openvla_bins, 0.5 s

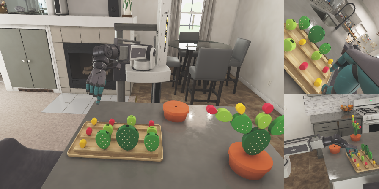R -195 24 804, -16 95 26, 11 28 -95, 19, tips 15 20 122, 15 72 123, 6 36 87, -9 32 79, -19 32 71. Base. Camera 507, 2 -90 -43

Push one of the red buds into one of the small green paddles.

180 160 120 156 149 161 44 128 128 128 128 127 128 128 127 128 128 128 127 129 128 128 128 128 128
